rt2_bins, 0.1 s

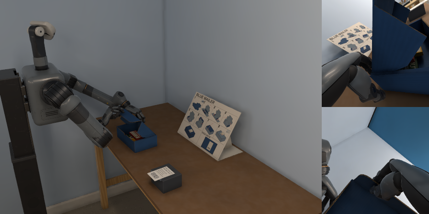R 478 103 998, 98 4 -17, 17 2 99, 0, tips 16 39 123, 24 53 126, 6 53 124, -14 43 56. L 611 181 857, 10 -25 -96, -59 76 -26, 55, tips 16 -11 124, 27 -82 126, 6 -83 125, -13 -40 67. Base. Camera -121 -1599 1759, 42 82 -38, 89 -46 -2

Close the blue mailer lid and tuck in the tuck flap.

0 127 128 123 129 130 129 255 128 128 128 128 128 128 128 128 128 128 128 128 128 128 128 128 128 128 110 128 128 128 128 128 128 128 128 128 128 128 128 128 128 128
